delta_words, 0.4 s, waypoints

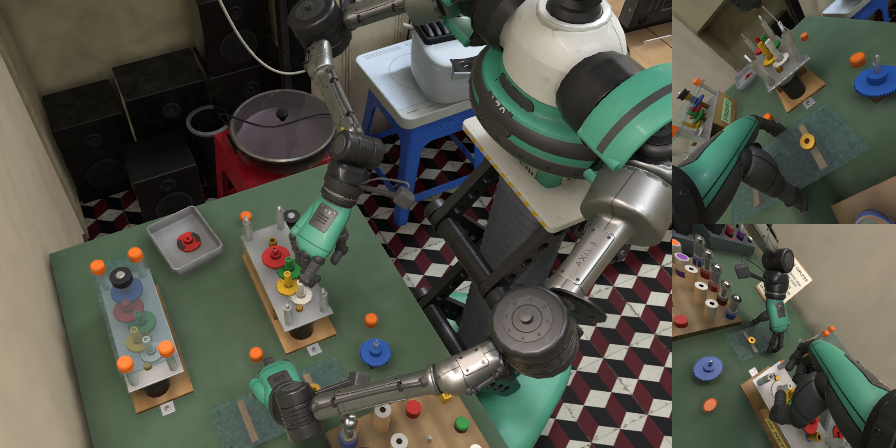R -21 924 653, 0 100 -1, -62 -1 -79, 19, tips 17 23 107, 17 71 108, 6 43 74, -10 41 65, -22 39 59. L -81 1064 487, 1 100 0, 42 0 -91, 96, tips 15 12 123, 24 -105 124, 6 -106 125, -10 -40 66, -21 -39 60. Base. Camera 1085, 0 77 63, 100 0 0

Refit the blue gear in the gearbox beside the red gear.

R right 67 down 39 near 55 ccw 4 open 1t499500500i500500500m500500501r500499501l500500500 L right 0t500500500i500500500m500500500r500500500l500500500 B500500500
